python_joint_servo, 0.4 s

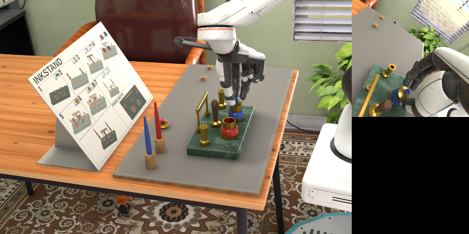R joints -25 -7 126 -63 101 98, 408 19 852, -2 -2 -100, -8 -100 2, 27, tips 21 42 177, 34 90 179, 9 91 178, -14 57 90, -31 56 81. Torso joints 322. Camera -6 1199 1513, 40 -77 -50, -91 -41 -8
arm.servo_j([-0.431, -0.118, 2.192, -1.107, 1.761, 1.707])
arm.gripper.move(0.027)
arm.move_thumb(0.021, 0.042, 0.177)
arm.move_index(0.034, 0.090, 0.179)
arm.move_middle(0.009, 0.091, 0.178)
arm.move_ring(-0.014, 0.057, 0.090)
arm.move_little(-0.031, 0.056, 0.081)
torso.move(0.322)

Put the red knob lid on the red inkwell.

arm.servo_j([-0.430, -0.130, 2.177, -1.120, 1.790, 1.678])
arm.gripper.move(0.028)
arm.move_thumb(0.021, 0.042, 0.176)
arm.move_index(0.034, 0.091, 0.179)
arm.move_ring(-0.014, 0.057, 0.094)
arm.move_little(-0.030, 0.056, 0.084)
